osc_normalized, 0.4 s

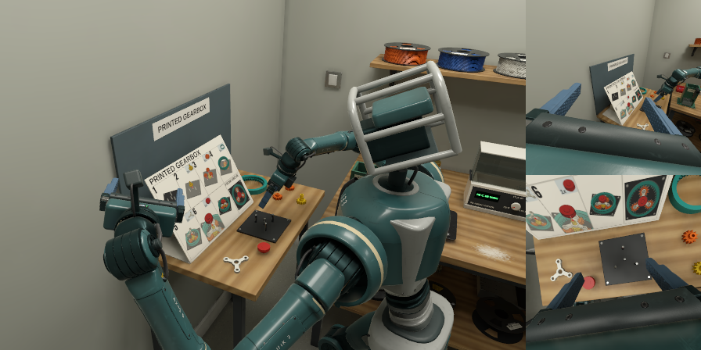R 464 -121 973, 41 11 -91, 25 -97 0, 110. L 372 420 1272, 72 -69 -7, -68 -69 -24, 110. Base. Camera -185 809 1653, 52 -71 -47, -80 -60 3

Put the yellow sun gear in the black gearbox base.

[0.000, 0.000, 0.000, 0.000, 0.000, 0.000, -1.00, 0.000, 0.000, 0.000, 0.000, 0.000, 0.000, -1.00, 0.269, -0.267, 0.189]
